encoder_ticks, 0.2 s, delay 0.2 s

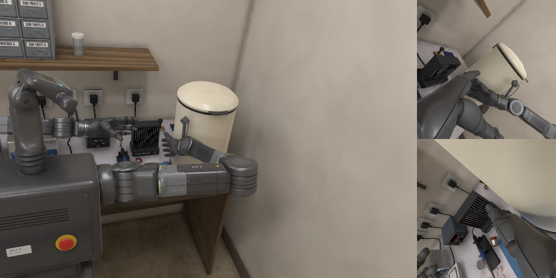R joints 75 110 -83 122 123 -16 66, 428 -387 908, 46 84 -28, 69 -54 -48, 28, tips 55 104 75, 27 141 100, 4 153 102, -18 145 97, -40 123 85. L joints 101 7 -97 98 36 0 147, 362 -280 1019, -62 -78 -7, -79 61 9, 96, tips 15 12 123, 26 -138 104, 5 -153 102, -15 -131 110, -34 -117 93. Torso joints 184. Camera -642 -104 1683, 75 -38 -54, -35 -92 15
2896,3299,1109,3441,3445,1862,2794,28,55,104,75,27,141,100,4,153,102,-18,145,97,-40,123,85,3199,2124,949,3160,2456,2051,3718,96,15,12,123,26,-138,104,5,-153,102,-15,-131,110,-34,-117,93,184

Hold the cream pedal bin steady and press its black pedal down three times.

2896,3298,1111,3439,3447,1860,2797,29,55,104,75,27,144,96,4,153,102,-18,145,98,-40,122,86,3199,2124,949,3160,2456,2051,3718,96,15,12,123,26,-137,104,5,-153,102,-16,-131,110,-35,-118,92,184
